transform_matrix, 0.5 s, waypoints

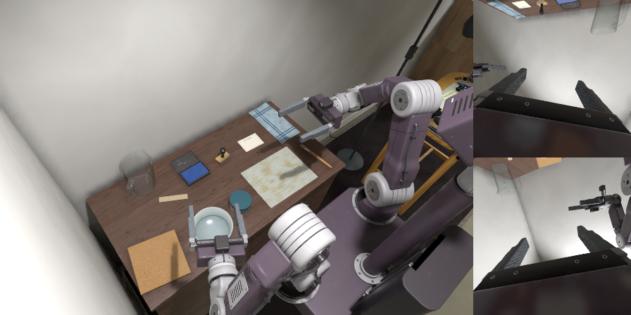R 371 -63 385, 18 98 -9, -98 18 2, 109. L 298 291 340, 87 -49 -11, 50 86 12, 110. Camera -23 527 1098, 44 -41 -79, -62 -78 6
right matrix: -0.039 -0.983 0.181 0.371 -0.089 0.184 0.979 -0.063 -0.995 0.022 -0.095 0.385; gripper: 0.109
left matrix: -0.038 0.497 0.867 0.298 0.161 0.859 -0.486 0.291 -0.986 0.122 -0.113 0.340; gripper: 0.110

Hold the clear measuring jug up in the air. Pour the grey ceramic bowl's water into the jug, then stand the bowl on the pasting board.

right matrix: 0.260 -0.965 0.011 0.372 -0.187 -0.039 0.982 -0.037 -0.947 -0.258 -0.191 0.359; gripper: 0.095
left matrix: 0.072 0.614 0.786 0.362 0.453 0.682 -0.574 0.288 -0.889 0.398 -0.228 0.327; gripper: 0.094
